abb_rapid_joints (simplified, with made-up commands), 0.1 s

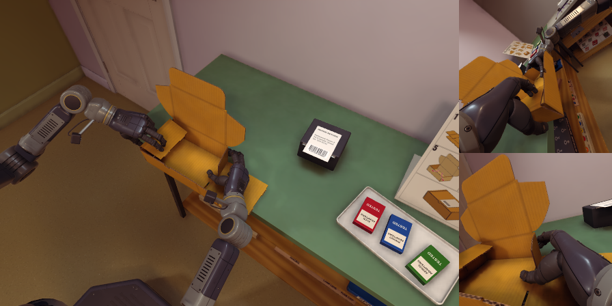R joints 44 30 -48 83 80 -38 0, 614 -107 840, 28 85 -44, 93 -12 35, 69, tips 24 11 125, 23 97 125, 7 94 125, -9 40 64, -20 39 57. L joints 42 55 -53 93 81 -74 -46, 530 93 883, 28 -24 -93, -23 92 -31, 69, tips 15 -5 124, 23 -89 126, 6 -89 125, -10 -40 66, -22 -39 59. Torso joints 440. Base. Camera 224 -458 1598, 47 37 -80, 59 -81 -3
T_ROB_R: MoveAbsJ [43.6,29.7,-48.3,83.5,80.2,-38.3,0.1], v10, fine, tool0;
T_ROB_R: g_MoveTo 69.5;
T_ROB_R: Set_thumb [23.6,10.6,125.4];
T_ROB_R: Set_index [22.9,96.7,124.8];
T_ROB_R: Set_middle [6.5,93.5,125.4];
T_ROB_R: Set_ring [-9.4,40.1,64.2];
T_ROB_R: Set_little [-20.2,39.5,57.2];
T_ROB_L: MoveAbsJ [42.1,54.5,-53.4,93.4,81.1,-73.7,-46.2], v10, fine, tool0;
T_ROB_L: g_MoveTo 69.1;
T_ROB_L: Set_thumb [15.0,-5.0,124.4];
T_ROB_L: Set_index [23.5,-89.3,125.5];
T_ROB_L: Set_middle [6.3,-88.9,125.1];
T_ROB_L: Set_ring [-9.6,-39.9,66.2];
T_ROB_L: Set_little [-21.7,-39.1,59.3];
Set_torso [440.4];
Set_base [0.0,0.0,0.0];

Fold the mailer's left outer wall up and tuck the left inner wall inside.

T_ROB_R: MoveAbsJ [43.0,29.3,-48.4,81.8,82.2,-38.5,-2.6], v80, fine, tool0;
T_ROB_R: g_MoveTo 80.2;
T_ROB_R: Set_thumb [15.0,-1.2,124.4];
T_ROB_R: Set_index [23.3,93.9,125.3];
T_ROB_R: Set_middle [6.5,93.7,125.5];
T_ROB_R: Set_ring [-9.8,40.5,63.9];
T_ROB_R: Set_little [-20.9,39.4,57.5];
T_ROB_L: MoveAbsJ [41.9,54.8,-53.0,92.3,82.1,-74.0,-47.0], v50, fine, tool0;
T_ROB_L: g_MoveTo 61.1;
T_ROB_L: Set_thumb [14.9,-13.0,124.4];
T_ROB_L: Set_index [23.5,-90.3,125.5];
T_ROB_L: Set_middle [6.3,-80.9,125.1];
T_ROB_L: Set_ring [-9.6,-40.0,66.3];
T_ROB_L: Set_little [-21.6,-39.0,59.3];
